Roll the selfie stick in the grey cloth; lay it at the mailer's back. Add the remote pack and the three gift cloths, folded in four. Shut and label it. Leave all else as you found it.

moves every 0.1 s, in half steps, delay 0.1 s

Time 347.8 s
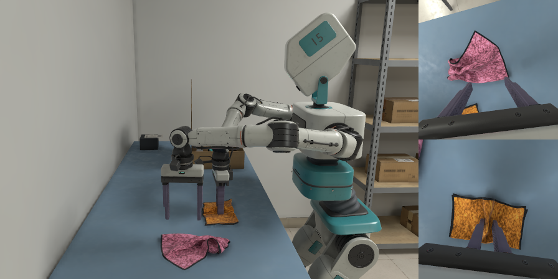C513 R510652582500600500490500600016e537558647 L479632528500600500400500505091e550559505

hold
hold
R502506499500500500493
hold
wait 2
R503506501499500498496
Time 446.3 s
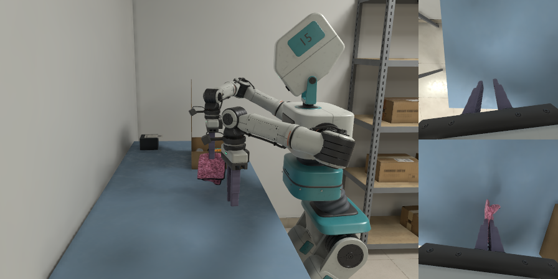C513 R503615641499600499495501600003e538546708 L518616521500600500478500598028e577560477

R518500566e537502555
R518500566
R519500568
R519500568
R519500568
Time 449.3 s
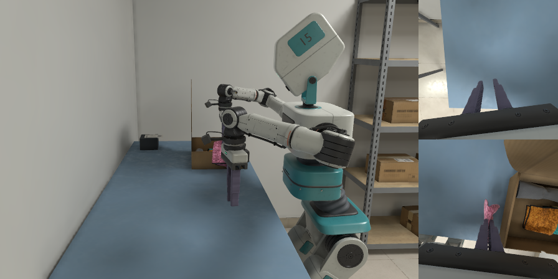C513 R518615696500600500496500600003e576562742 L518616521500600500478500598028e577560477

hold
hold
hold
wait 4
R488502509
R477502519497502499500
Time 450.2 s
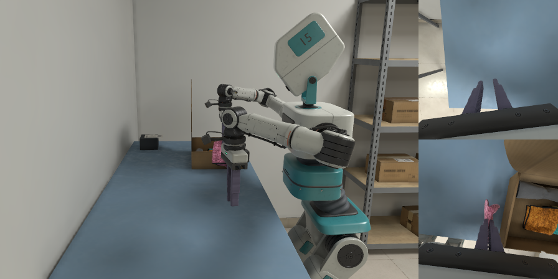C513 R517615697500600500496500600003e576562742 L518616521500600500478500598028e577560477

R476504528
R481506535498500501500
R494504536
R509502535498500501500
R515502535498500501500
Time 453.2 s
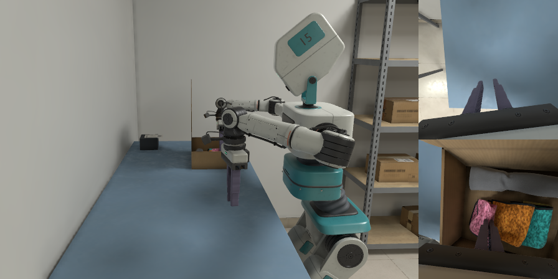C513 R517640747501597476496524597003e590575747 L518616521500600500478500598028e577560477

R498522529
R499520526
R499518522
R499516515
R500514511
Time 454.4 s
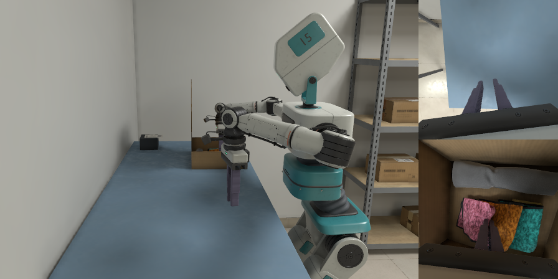C513 R516646754501597476496524597003e587575746 L518616521500600500478500598028e577560477

hold
hold
R500498504
R500496511500500500513
R499494515
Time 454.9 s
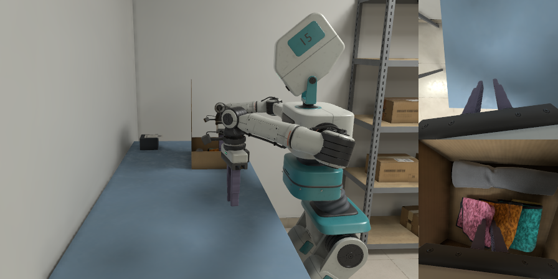C513 R516646755501597476496524597008e587574746 L518616521500600500478500598028e577560477

R501492519500500500520
R499488522504500499500
R499482522508502499500
R497476516509500501500
R500472511509500501500
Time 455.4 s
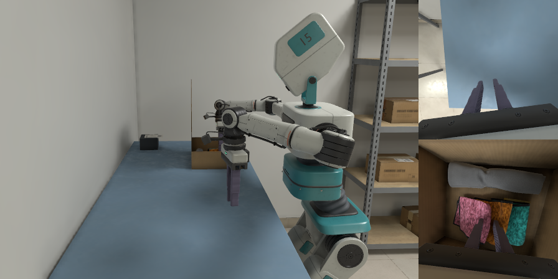C513 R516642760501598480496520598028e586574746 L518616521500600500478500598028e577560477

R501474504508500499500
R502478499506500500500
R502472495506500500500
R503462490508500499500
R503456486508500499500
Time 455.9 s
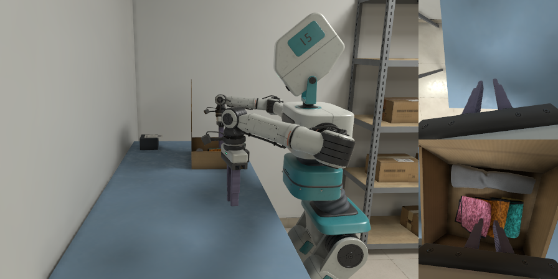C513 R517633760501599488496512599028e588573746 L518616521500600500478500598028e577560477

R505452485509500501500
R508450482509500501500
R509448478508500499500
R508444476508500499500
R507444474508500499500
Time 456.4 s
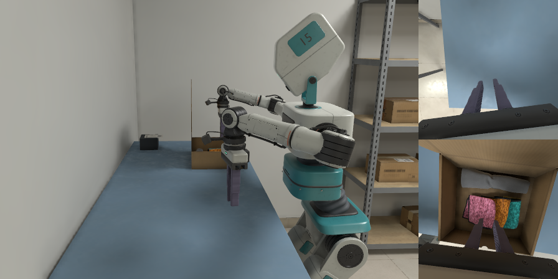C513 R519619754500600496496504600028e590573747 L518616521500600500478500598028e577560477

R508454476506500500500
R506466483504500499500
R503482490502500499500
hold
hold
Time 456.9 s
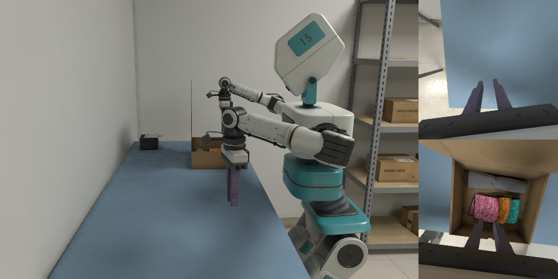C513 R520611750500600501496499600028e589572746 L518616521500600500478500598028e577560477

hold
R501496480500496500500
R500490460500490500500
R500486436500486500500
R500482419499482498500
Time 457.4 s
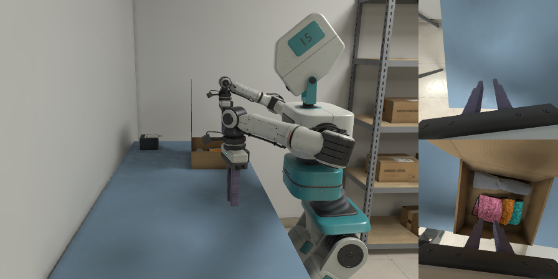C513 R520609742500600501490499599028e589572746 L518616521500600500478500598028e577560477

R502480412499480498500
R501480410498480501500
R501482410498480501500e478478493
R500482408499478498500e471472491
R499480411497474499500e466472489
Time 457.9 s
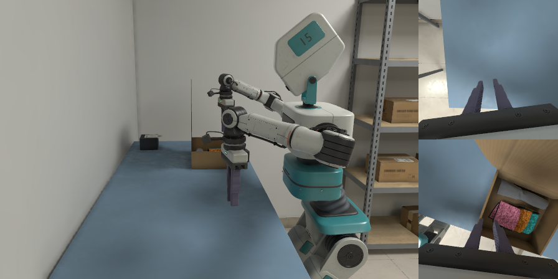C513 R520603717500600501470499595028e582566745 L518616521500600500478500598028e577560477

R499482411498472501500e465472487
R501482410498472501500
R501482410497472499500
R499482411499470498500
R499484411500470500500
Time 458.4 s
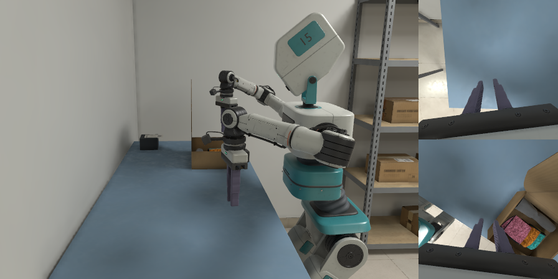C513 R520598692500600501445499583028e571558740 L518616521500600500478500598028e577560477

R501484410498472501500
R500484413497472499500e455464465
R500488430497478499500
R501492451498484501500
R501496474
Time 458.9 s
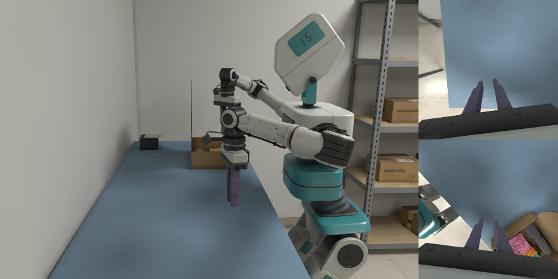C513 R520595671500600500427500569028e559550731 L518616521500600500478500598028e577560477

hold
hold
R498500501500500500500
hold
R500500500 B500500501
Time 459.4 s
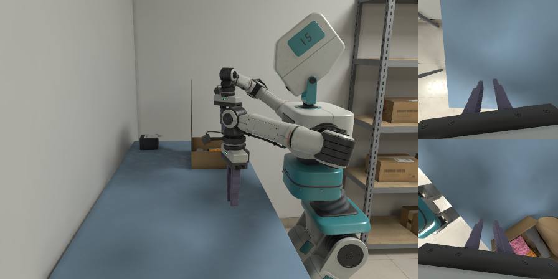C513 R520595670500600500427500568028e558549730 L518616521500600500478500598028e577560477

B500500508
B500500520
B500500535
R499500498 L501500497 B500500548
B500500558
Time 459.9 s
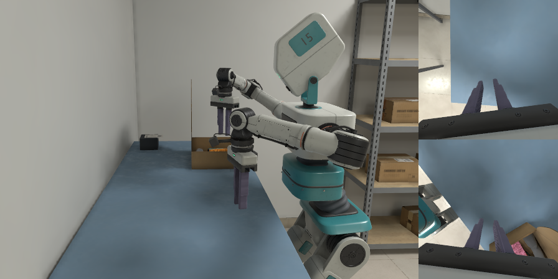C513 R514595660500600500420500560028e547549724 L527616512500600500469500595028e591560474

R499500498 B500500564
L502500499 B500500569
B500500570
B500500568
B500500563
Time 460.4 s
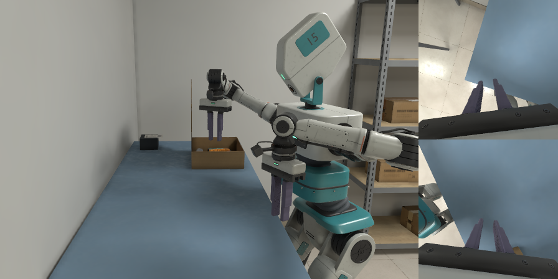C513 R505595633500600500407500537028e519549703 L556616493500600500445500583028e628560473

B500500555
B500500544
L498500501 B500500532
B500500518
R499500503 L498500501
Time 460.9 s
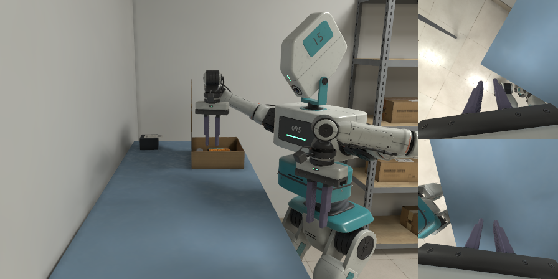C513 R502595616500600500403500523028e506549687 L574616486500600500433500574028e648560477

L498500501 B500500500
R501500502 B500500501
B500500504
L500500500 B500500506
B500500508
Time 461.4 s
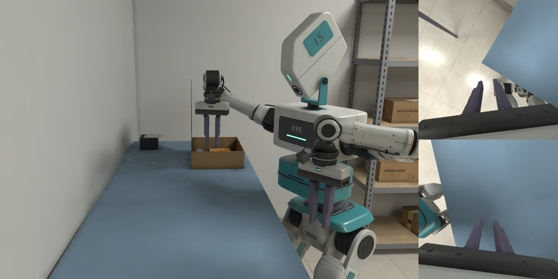C513 R502595615500600500402500522028e505549687 L575616485500600500432500573028e649560477

B500500509
B500500510
B500500511
B500500512
B500500513
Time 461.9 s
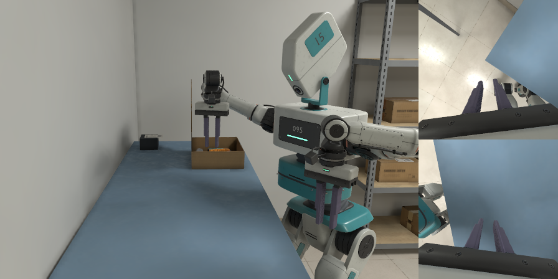C513 R502595611500600500402500518028e502549682 L580616484500600500429500571028e654560479

B500500514
B500500515
B500500515
B500500516
B500500517
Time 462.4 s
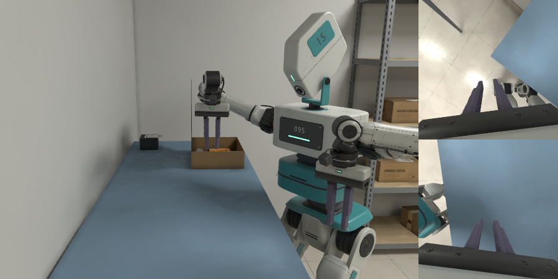C513 R502595604500600500401500512028e498549676 L588616482500600500425500566028e662560481

B500500517
B500500517
B500500517
B500500517
B500500517
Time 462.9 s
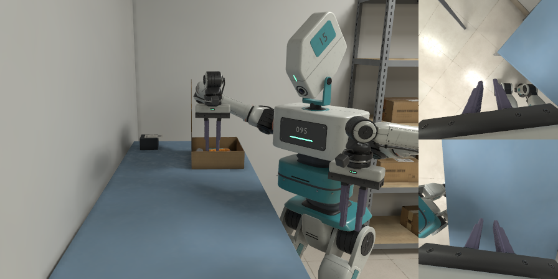C513 R503595597500600500400500505028e494549668 L596616481500600500421500561028e670560485

B500500517
B500500516
B500500515
B500500515
B500500514
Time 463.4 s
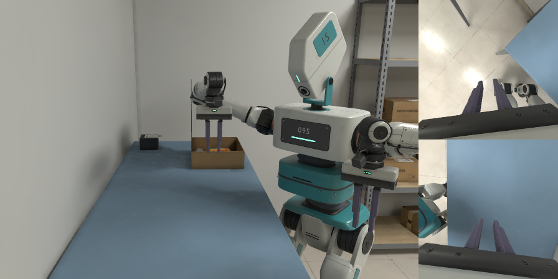C513 R504595590500600500400500499028e490549660 L604616480500600500417500556028e678560489

B500500513
B500500512
B500500511
B500500509
B500500508
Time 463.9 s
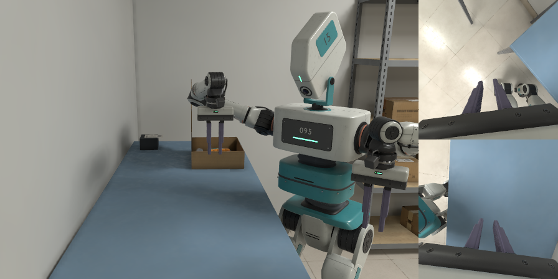C513 R505595585500600500400500495028e488549655 L610616480500600500415500552028e683560492

B500500507
B500500506
B500500504
B500500503
hold
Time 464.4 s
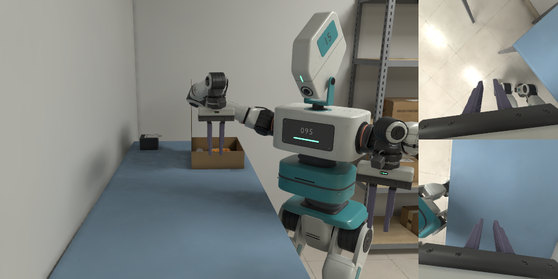C513 R505595583500600500400500493028e487549652 L613616480500600500414500551028e686560493

hold
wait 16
B499500502
B496500509
B490500520
B483500533
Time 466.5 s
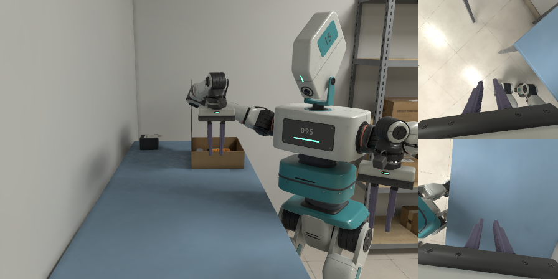C513 R507595582500600500400500491028e487549650 L616616481500600500413500549028e691560497

L504500500 B478499544
R502498499 B474498554
B470498561
R502500499 L501498502 B466498567
B464498572
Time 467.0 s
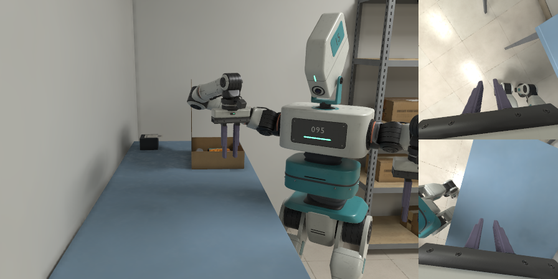C513 R522595572500600500404500471028e491549634 L650616495500600500405500531028e722560529

B464498575
L500500500 B464497574
B465497572
B466498568
B469498563
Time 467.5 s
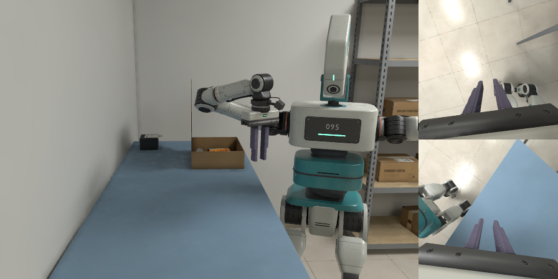C513 R548595566500600500416500445028e500549616 L692616528500600500400500503028e751560580

B473499555
L497500499 B478499546
B483499535
R497500499 B488499524
B494500512
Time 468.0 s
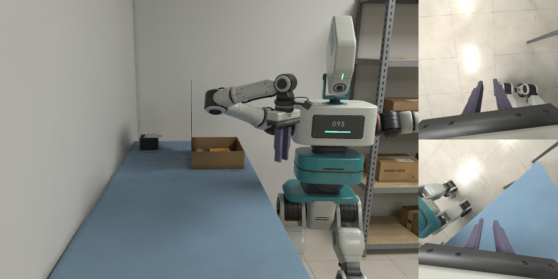C513 R565595565500600500427500431028e507549607 L713616554500600499401500485028e761560612

R497502499 L497500497 B497500503
B492500499
B483500500
B473500501
B464500500
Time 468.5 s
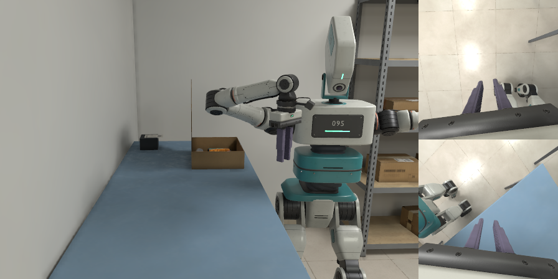C513 R565595570500600500428500430028e507549613 L714616560500600500401500483028e761560619

L501500502 B457501500
R499498503 B451500501
B445500501
B441500500
R501500502 B437500500
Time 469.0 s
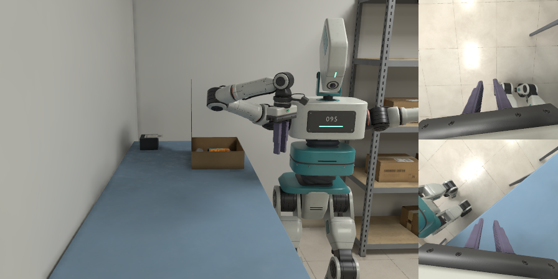C513 R566595597500600500428500430028e508549642 L715616587500600500401500483028e762560648

B434500501
B433500501
B432500501
B433500501
B435500501
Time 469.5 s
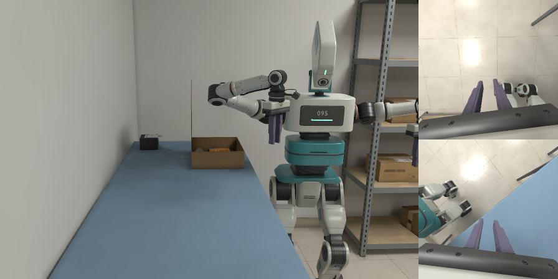C513 R568595634500600500429500430028e509549679 L716616625500600500401500483028e763560686

B438500500
B442500500
B448500500
B454500501
B460500501
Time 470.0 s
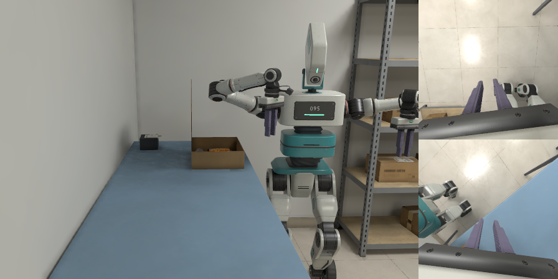C513 R569595667500600500429500430028e510549710 L717616658500600500401500483028e764560717

B468500500
B476500500
B485500500
B493500500
B499500497
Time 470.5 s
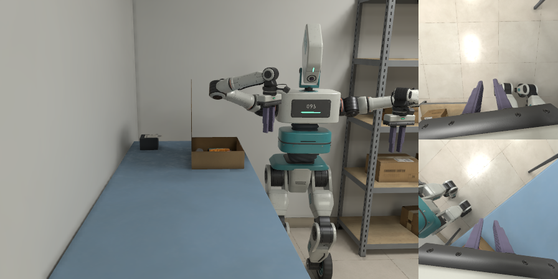C513 R569595681500600500429500430028e510549722 L717616672500600500402500483028e765560729

B501500492
B502500485
B502500478
R498500501 L499500498 B502500471
B503500465
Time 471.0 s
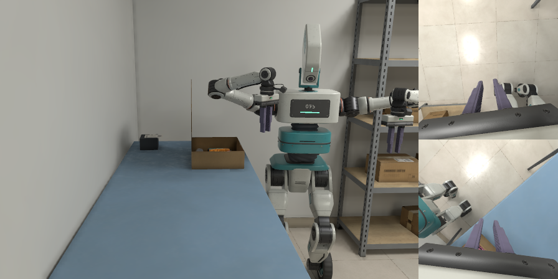C513 R564595683500600500425500434028e507549729 L712616666500600500401500488028e761560719

B504500459
B504499453
B505499448
L498498501 B505500443
L497500499 B506500438
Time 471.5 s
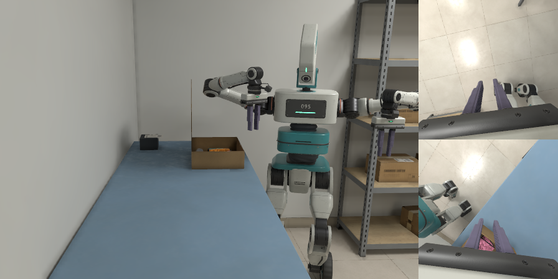C513 R549595695500600500414500448028e501549751 L692616652500600500400500506028e749560693

R501500502 B506500434
B507500430
R498500501 B507499426
B507499423
B507499422
